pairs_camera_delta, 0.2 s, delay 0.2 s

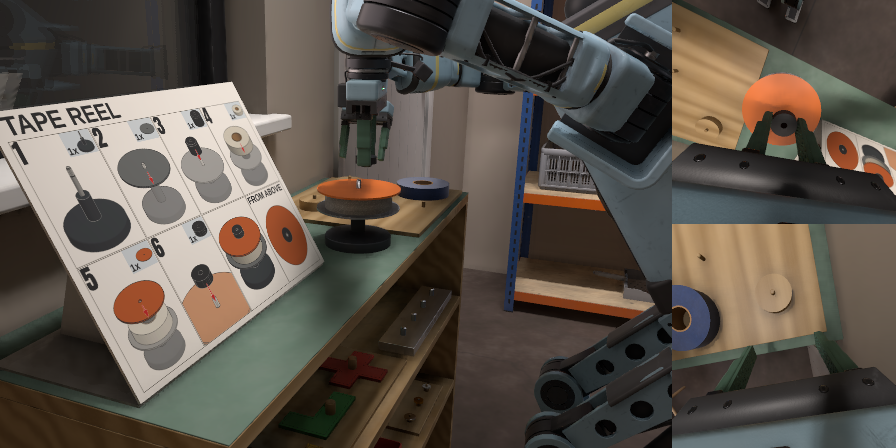R 60 -161 1470, -13 99 -4, -93 -11 36, 81. L 48 -108 1022, -1 96 29, -21 28 -94, 32. Base. Camera 339, 1 -96 -29

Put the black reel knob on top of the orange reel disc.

L: position x=-10 y=+13 z=+8 rotation rx=+0.0 ry=+0.0 rz=+0.0 grip=-8 | base forward=+0 left=+0 turn_left=+0.0
